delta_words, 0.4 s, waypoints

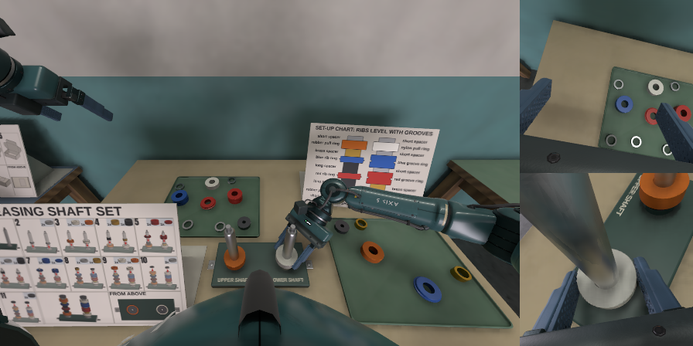R 74 476 210, -56 68 -47, -64 0 77, 57. L -409 165 388, 0 79 61, 100 0 0, 110. Base. Head 0 41. Camera 1362, 0 66 75, 100 0 0

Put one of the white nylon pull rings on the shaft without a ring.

R right 1 down 10 near 1 tipaway 0 close 11 L right 0 B500500500
